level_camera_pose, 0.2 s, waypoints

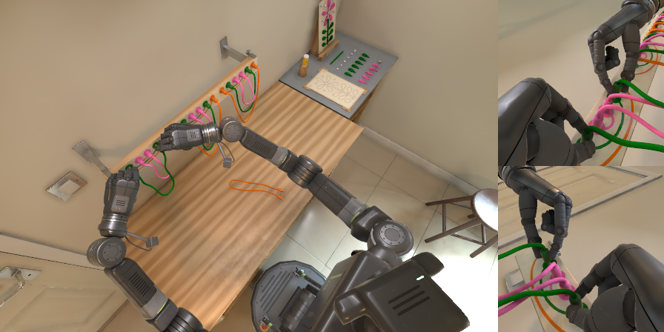R -284 628 405, -88 47 6, -43 -75 -51, 0, tips 16 37 124, 16 60 125, 7 45 63, -10 43 56, -22 42 51. L -353 627 319, -26 43 86, -44 74 -51, 1, tips 15 -36 125, 16 -59 125, 6 -45 63, -10 -43 56, -22 -42 51. Base. Camera 1100, -2 88 48, 100 2 0
R429657351412547506457425449000t500500500i500500500m500500500r500500500l500500500 L412657330474543586456574449001t500500500i500500500m500500500r500500500l500500500 B500500500

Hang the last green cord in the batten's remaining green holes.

R428658353412547505457425449000t502525489i505475489r501499500l501499501 L410657331473543586456574449000t502481494i503518494l501501500
